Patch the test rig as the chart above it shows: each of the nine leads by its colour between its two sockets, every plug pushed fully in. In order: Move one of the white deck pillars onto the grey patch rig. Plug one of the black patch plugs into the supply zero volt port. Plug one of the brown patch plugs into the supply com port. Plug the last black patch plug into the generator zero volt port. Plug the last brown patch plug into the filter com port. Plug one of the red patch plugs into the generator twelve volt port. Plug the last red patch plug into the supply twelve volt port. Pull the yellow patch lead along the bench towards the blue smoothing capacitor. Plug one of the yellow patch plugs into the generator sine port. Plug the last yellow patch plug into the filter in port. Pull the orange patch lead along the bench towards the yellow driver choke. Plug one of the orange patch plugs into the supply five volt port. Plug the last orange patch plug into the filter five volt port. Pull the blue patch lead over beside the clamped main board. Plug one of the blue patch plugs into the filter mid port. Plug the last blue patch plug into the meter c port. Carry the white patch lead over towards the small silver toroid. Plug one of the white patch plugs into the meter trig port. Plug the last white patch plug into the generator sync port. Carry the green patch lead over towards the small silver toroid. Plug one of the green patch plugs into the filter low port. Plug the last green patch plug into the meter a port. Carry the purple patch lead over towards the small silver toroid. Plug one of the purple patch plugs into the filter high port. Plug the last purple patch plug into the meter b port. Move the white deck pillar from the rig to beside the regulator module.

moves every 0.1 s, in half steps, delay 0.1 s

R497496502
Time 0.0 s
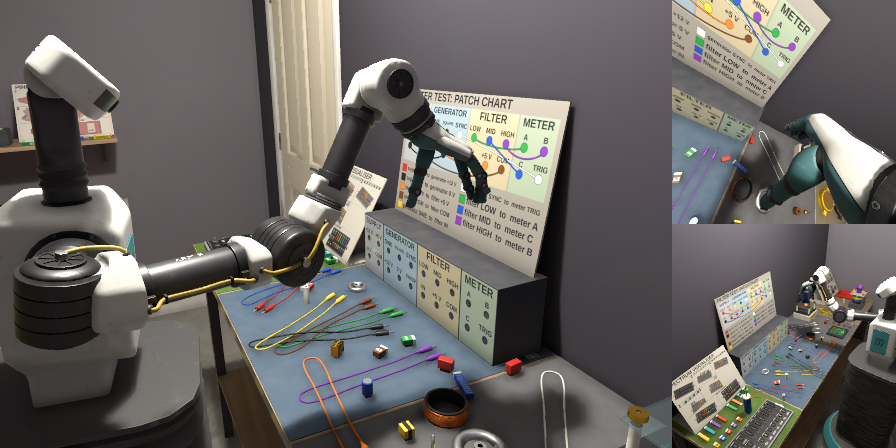C517 R542560466500600500597500526096t515488623i521606624m504606625r487607622l472604602e474574447

Rm500498500
Ri498500500m500481499r500489501l500498501
Ri496500500m500456485r500458494l502476507
Ri495500500m502444462r502436467l506446496
Rm502457456r503448447l507438468
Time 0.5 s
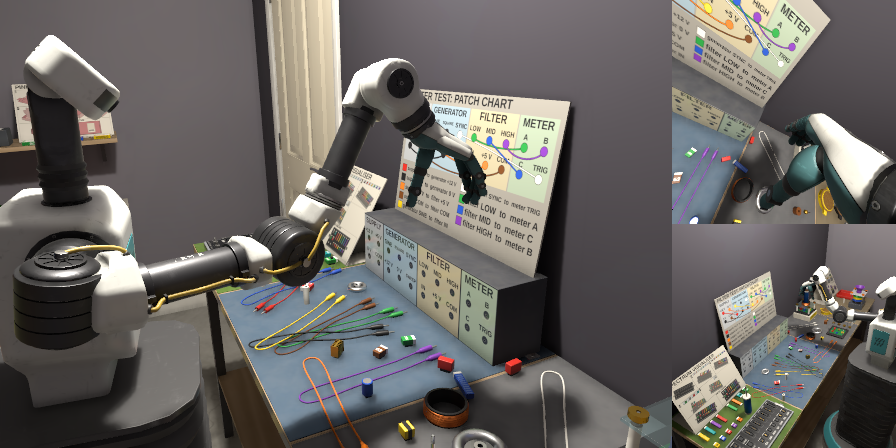C517 R542559467499600500597500526087t515488623i518605624m504574618r487579621l473591608e474574447

Ri498500500m502481468r502476454l504461454
Rm501495486r501496475l502487462
Rm500499493r500500493l500501484
Rm500500495l501500495
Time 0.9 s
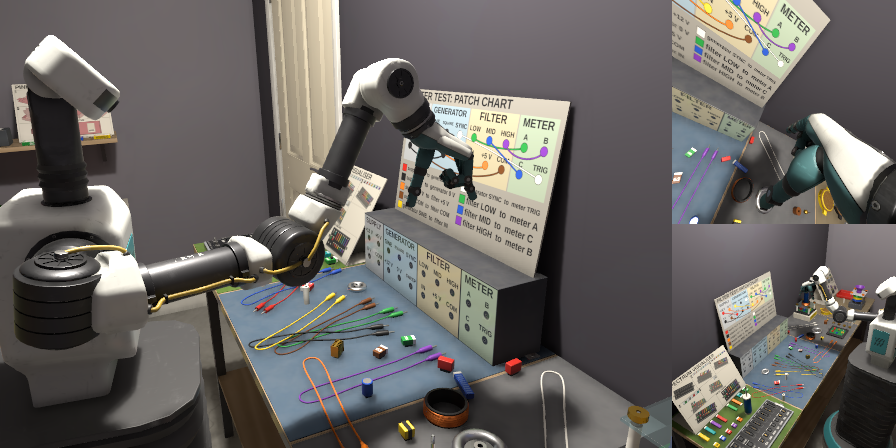C517 R542559466499600500597500526072t515488623i516605624m506544579r490540569l478539563e474574447

R496492501r500500498
R496480501l501500498e499484498
R496464501e498466497
R496446501l500500499e496450495
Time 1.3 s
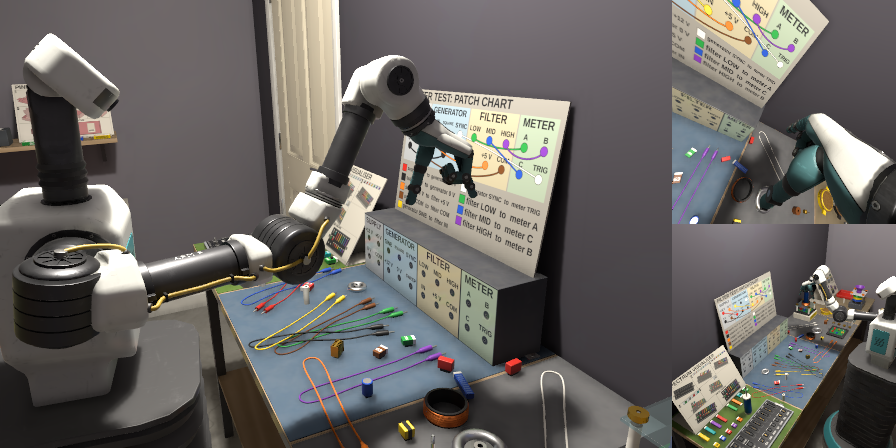C517 R542557466499600500597501526072t515488623i516605624m506544574r490540566l479539560e474573447

R496448501e496450495
R496452501e496454495
R498462501e495460496
R500458503e495458496
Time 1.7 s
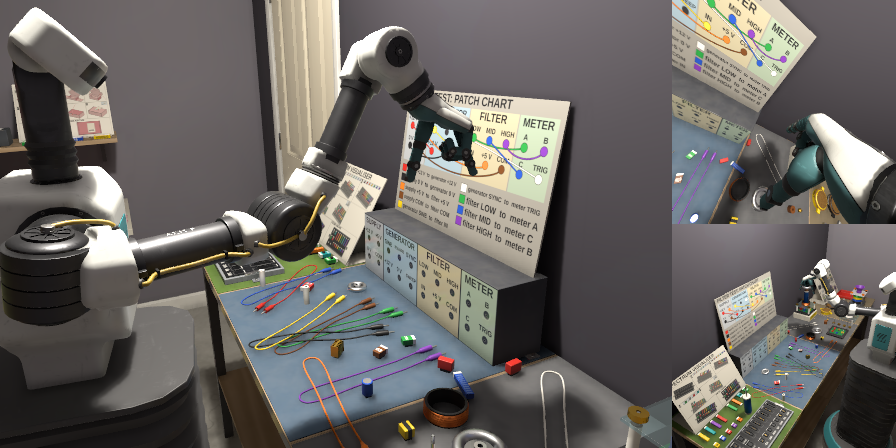C517 R542547466500600500597500526072t515488623i516605624m506544574r490540566l479539560e474562446

R500454503e496454498
R497456502e496456498
R497456500e496458498
R497454500e496454498
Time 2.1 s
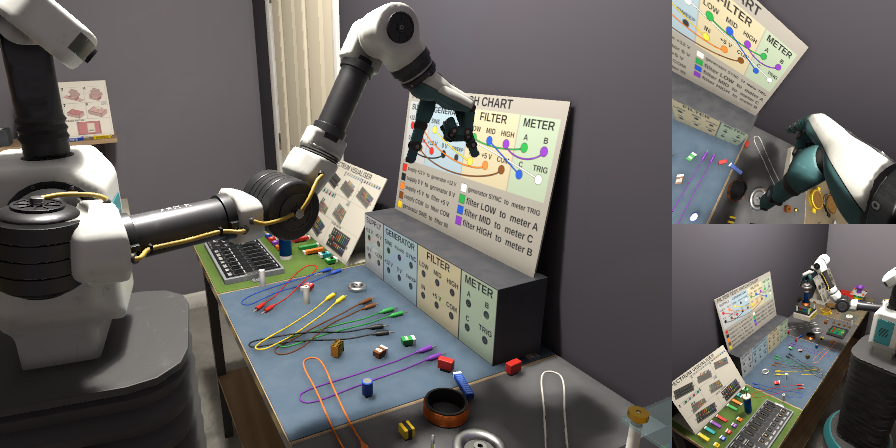C517 R542539466499600500597501526072t515488623i516605624m506544574r490540566l479539560e473553446

R498452501e498452497
R497458502e497458500
R497468502e496466501
R497480502
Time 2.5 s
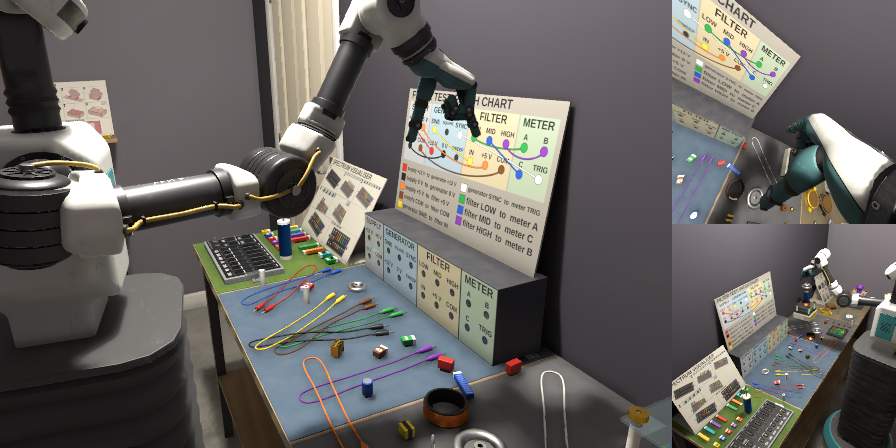C517 R542531466499600500597501526072t515488623i516605624m506544574r490540566l479539560e472544445

hold
hold
hold
hold
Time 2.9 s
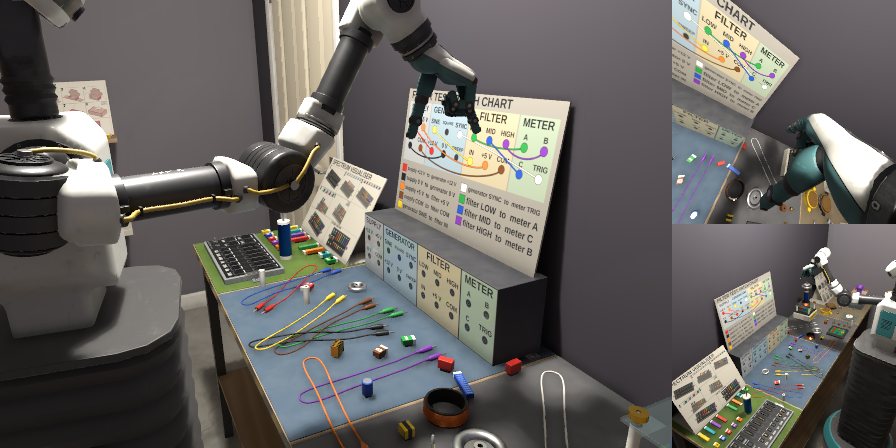C517 R542530466499600500597501526072t515488623i516605624m506544574r490540566l479539560e472542446

hold
R499512486502506499500t500508501i499493501
R501534467503512498500t500512501i499489501
R502560446508520497500t500514501i500488501
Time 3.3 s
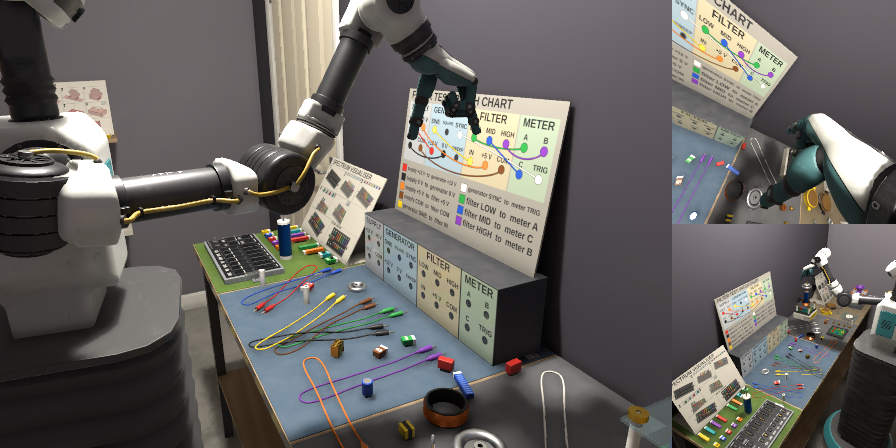C517 R542531465500600501597500523066t515492624i515601625m506544574r490540566l479539560e472543445

R500572430508526497500t500511497i500487493
R495578422509528498500t500511491i500487487
R489574421509526498500t501513483i501487483
R482572419508526497500i501490488
